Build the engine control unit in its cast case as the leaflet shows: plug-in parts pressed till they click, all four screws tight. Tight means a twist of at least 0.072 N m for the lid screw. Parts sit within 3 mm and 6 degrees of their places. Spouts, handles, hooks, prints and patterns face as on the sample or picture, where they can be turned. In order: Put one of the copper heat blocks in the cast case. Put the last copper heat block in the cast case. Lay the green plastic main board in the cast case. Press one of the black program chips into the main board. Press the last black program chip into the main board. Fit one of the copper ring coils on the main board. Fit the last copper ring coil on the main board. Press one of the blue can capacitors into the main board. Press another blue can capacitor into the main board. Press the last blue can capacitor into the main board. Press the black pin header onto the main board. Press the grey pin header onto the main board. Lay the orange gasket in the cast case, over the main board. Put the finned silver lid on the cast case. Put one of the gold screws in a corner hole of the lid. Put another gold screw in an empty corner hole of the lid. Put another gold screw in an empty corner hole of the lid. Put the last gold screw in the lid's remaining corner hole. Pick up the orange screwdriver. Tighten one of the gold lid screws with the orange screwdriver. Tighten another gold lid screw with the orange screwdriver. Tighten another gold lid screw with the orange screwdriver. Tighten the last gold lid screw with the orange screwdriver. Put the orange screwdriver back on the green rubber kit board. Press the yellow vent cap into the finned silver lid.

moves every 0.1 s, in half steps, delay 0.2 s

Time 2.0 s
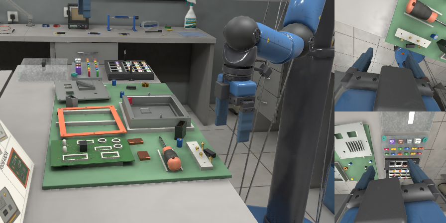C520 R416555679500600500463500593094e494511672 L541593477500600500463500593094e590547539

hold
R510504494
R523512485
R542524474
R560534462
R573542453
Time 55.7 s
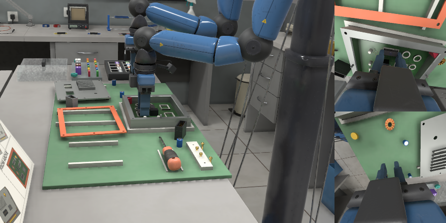C520 R475596623500600500402500479023e553552634 L485613558500600500479500598035e561550536

hold
hold
hold
R502504486500500500536 L500482500
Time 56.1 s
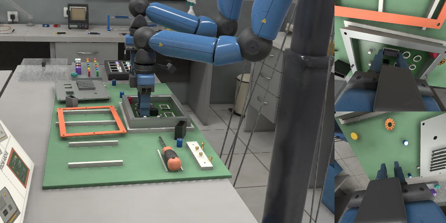C520 R475596623500600500402500479023e553552634 L485613558500600500479500598041e561550536

R502510468 L500462500
R502518447 L501442498
R500524430 L505430491
R502526424 L512442464
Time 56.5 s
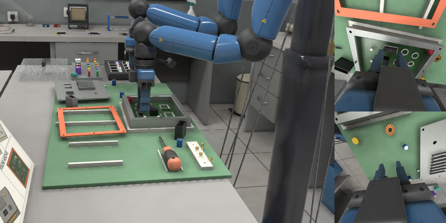C520 R475599617500600500402500479048e553552633 L485605558500600500479500598041e561550535

R501524426 L519466435
R501518440 L526486412
R503512459 L530496402500500500500
R501506480 L532500397
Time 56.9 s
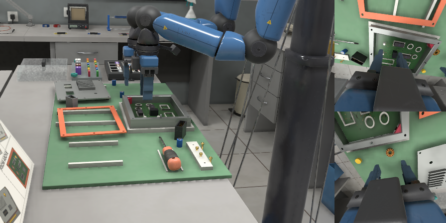C520 R476604600500600500402500479059e550552631 L489596543500600501479499598041e566551532

L532500397
L532500397
L529502398
L528502404
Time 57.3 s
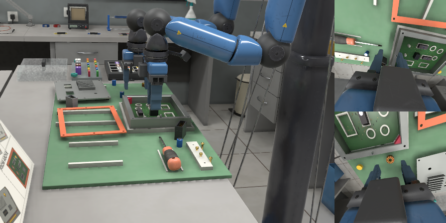C520 R476605599500600500402500479059e549552630 L495596523500600501479499598041e574552529

L525500414
L520500433
L514502454
L506502477
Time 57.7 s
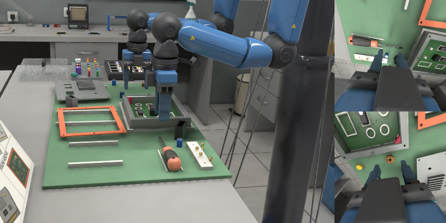C520 R476605599500600500402500479059e549552630 L501596503500600501479499598041e576552527

hold
hold
hold
R501514498500498500486
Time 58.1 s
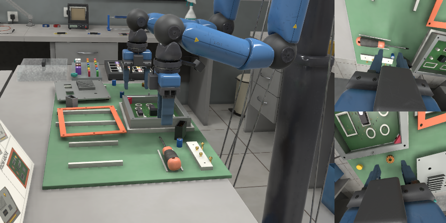C520 R476605599500600500402500479059e549552630 L501596501500600500479500598041e576552527

R501530498
R502538501
R500540500
R500538500
